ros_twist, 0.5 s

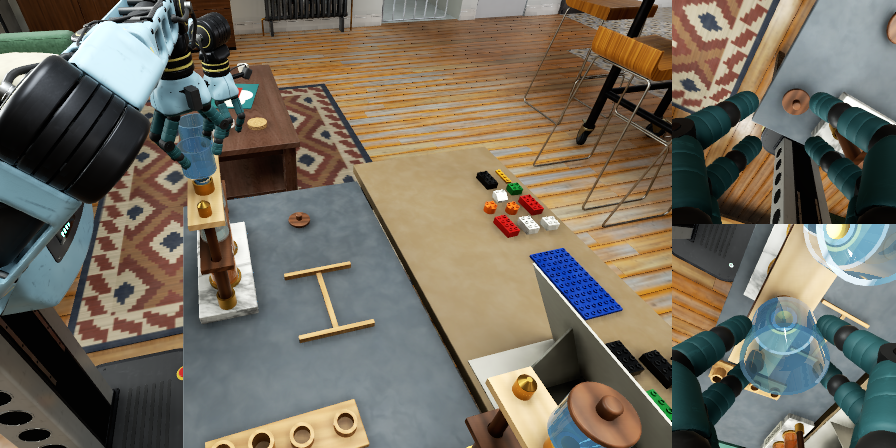R 331 43 356, 2 -1 -100, 86 50 1, 42, tips 19 -29 131, 19 30 131, -19 30 131, -19 -29 131. L 381 362 230, 0 0 -100, 50 -87 0, 33, tips 18 25 131, 19 -25 131, -19 -25 131, -19 24 131. Base. Camera 405 -601 731, 20 72 -67, 97 -25 2

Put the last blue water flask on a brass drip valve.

right_twist: {linear: {x: 0.000, y: 0.000, z: 0.000}, angular: {x: 0.00, y: 0.00, z: 0.00}}
right_gripper: {position: 0.058}
right_thumb: {thumb_x: 0.000, thumb_y: -0.019, thumb_z: 0.000}
right_index: {index_x: 0.000, index_y: 0.017, index_z: 0.000}
right_middle: {middle_x: 0.000, middle_y: 0.018, middle_z: 0.000}
right_ring: {ring_x: 0.000, ring_y: -0.018, ring_z: 0.001}
left_twist: {linear: {x: 0.000, y: 0.000, z: 0.000}, angular: {x: 0.00, y: 0.00, z: 0.00}}
left_gripper: {position: 0.033}
left_thumb: {thumb_x: 0.000, thumb_y: 0.000, thumb_z: 0.000}
left_index: {index_x: 0.000, index_y: 0.000, index_z: 0.000}
left_middle: {middle_x: 0.000, middle_y: 0.000, middle_z: 0.000}
left_ring: {ring_x: 0.000, ring_y: 0.000, ring_z: 0.000}
cmd_vel: {linear: {x: 0.000, y: 0.000}, angular: {z: 0.000}}
